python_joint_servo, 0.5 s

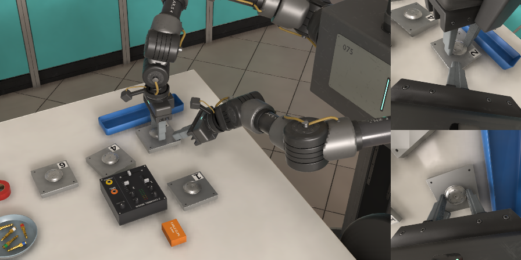R joints -66 138 50 101 -64 13 159, 521 -364 32, 0 0 -100, -22 -98 0, 47. L joints 83 -21 -104 78 -32 -37 -62, 485 -317 29, 47 -65 -60, -81 -59 0, 0. Torso joints 721. Camera 1250 864 1230, -44 -63 -64, -82 57 1
right.servo_j([-1.153, 2.402, 0.873, 1.771, -1.117, 0.219, 2.768])
right.gripper.move(0.047)
left.servo_j([1.455, -0.359, -1.810, 1.369, -0.566, -0.653, -1.079])
left.gripper.move(0.000)
torso.move(0.721)

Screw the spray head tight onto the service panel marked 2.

right.servo_j([-1.156, 2.404, 0.872, 1.761, -1.117, 0.222, 2.768])
right.gripper.move(0.057)
left.servo_j([1.446, -0.368, -1.818, 1.342, -0.576, -0.631, -1.083])
left.gripper.move(0.001)
